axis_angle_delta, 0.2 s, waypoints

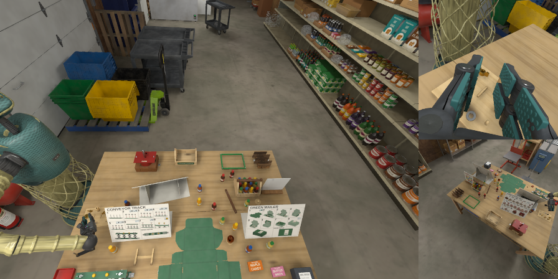R 613 -329 127, -67 61 -43, 67 74 1, 27. Base. Camera 1469 -595 1518, -9 66 -75, 98 20 6

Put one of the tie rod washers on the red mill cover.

position: -0.1 -0.2 -3.0; rotation: -0.75 0.29 -0.60 0.8; gripper: 2.7
base: 0.0 0.0 0.0
